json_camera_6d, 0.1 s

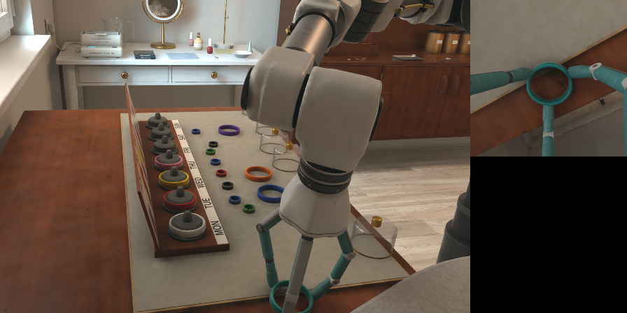R 78 194 623, -11 83 55, 68 46 -57, 53, tips 0 -32 198, 30 17 199, -29 16 199. Base. Camera 438, 6 -92 -40
{"arm": {"position": [0.078, 0.194, 0.623], "rotation": [0.724, -0.311, 0.615, 0.681, 0.463, -0.567], "gripper": 0.053, "thumb": [0.000, -0.032, 0.198], "index": [0.030, 0.017, 0.199], "middle": [-0.029, 0.016, 0.199]}, "base": [0.000, 0.000, 0.000]}

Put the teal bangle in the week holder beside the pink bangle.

{"arm": {"position": [0.077, 0.186, 0.621], "rotation": [0.724, -0.311, 0.615, 0.681, 0.463, -0.567], "gripper": 0.038, "thumb": [0.000, -0.017, 0.195], "index": [0.008, 0.005, 0.194], "middle": [-0.008, 0.005, 0.194]}, "base": [0.000, 0.000, 0.000]}
